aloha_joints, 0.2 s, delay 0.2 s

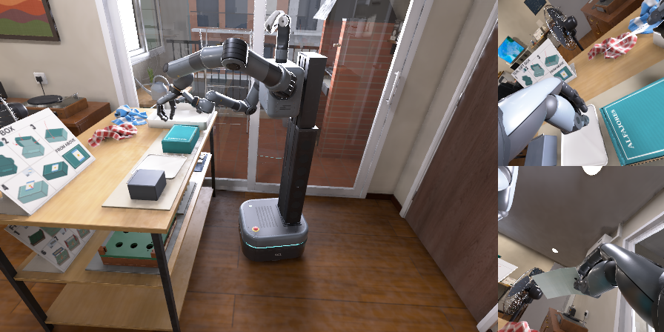R joints 10 25 -24 121 116 41 -99, 641 -123 249, 97 -2 -26, 25 -11 96, 0, tips 16 39 123, 24 54 125, 6 51 125, -13 47 121. L joints 114 55 -113 90 -90 49 -121, 619 79 213, -4 2 -100, -100 3 5, 5, tips 17 -36 123, 24 -57 124, 6 -58 125, -14 -58 121. Torso joints 660. Base. Camera 421 1329 679, -15 -84 -52, -99 15 4
[1.992, 0.957, -1.968, 1.572, -1.577, 0.855, -2.114, 0.05, 0.017, -0.036, 0.123, 0.024, -0.057, 0.124, 0.006, -0.058, 0.125, -0.014, -0.058, 0.121, 0.175, 0.437, -0.426, 2.115, 2.028, 0.719, -1.728, 0.00, 0.016, 0.039, 0.123, 0.024, 0.054, 0.125, 0.006, 0.051, 0.125, -0.013, 0.047, 0.121, 0.660, 0.000, 0.000, 0.000]

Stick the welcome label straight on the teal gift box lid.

[1.894, 0.909, -1.914, 1.493, -1.506, 0.776, -2.337, 0.05, 0.017, -0.036, 0.123, 0.024, -0.057, 0.124, 0.006, -0.058, 0.125, -0.014, -0.058, 0.121, 0.168, 0.200, -0.662, 2.084, 1.744, 1.092, -2.062, 0.00, 0.016, 0.043, 0.122, 0.024, 0.051, 0.124, 0.006, 0.048, 0.123, -0.012, 0.047, 0.120, 0.660, 0.000, 0.000, 0.000]
